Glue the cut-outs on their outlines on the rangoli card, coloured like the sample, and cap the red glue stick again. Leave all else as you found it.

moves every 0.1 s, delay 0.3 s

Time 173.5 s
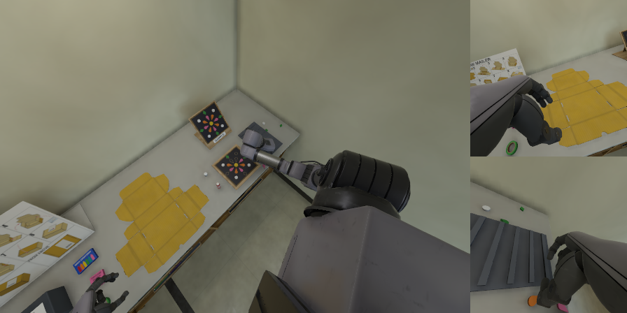C565 R549706363499600500597500523022t516521609i523572610m505544574r489540566l473538559e582642300 L406661207522594527577500436050t515486624i523421625m505421625r489459566l473462559e477641133 E440565

R539503535500509499500
R529503526500506500500
R520502518500504500500
R510501508500502500500
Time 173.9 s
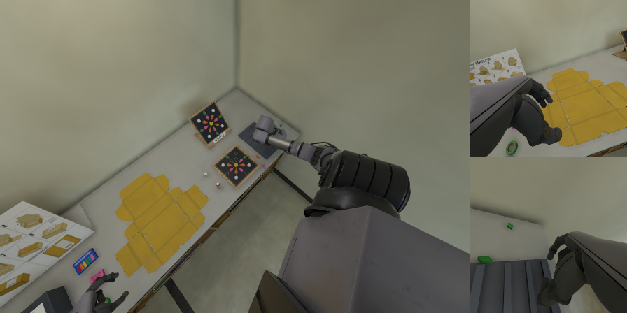C565 R566707379500600500600500509022t516521609i523572610m505544574r489540566l473538559e587633313 L406661207522594527577500436050t515486624i523421625m505421625r489459566l473462559e477641133 E440565

hold
hold
hold
B497498503
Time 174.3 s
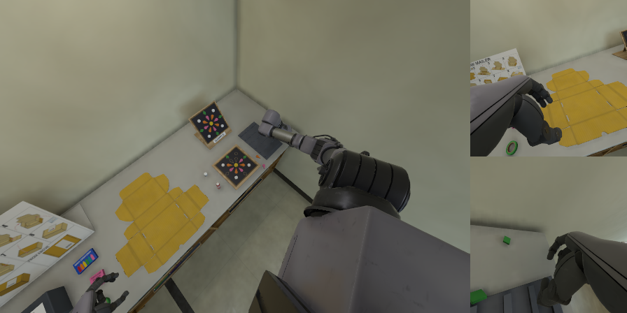C565 R572708384500600500600500505022t516521609i523572610m505544574r489540566l473538559e587630317 L406661207522594526577500436050t515486624i523421625m505421625r489459566l473462559e477641133 E440565

R500500500 B489493510
B476485520
B464477530
B455471539
B451467543
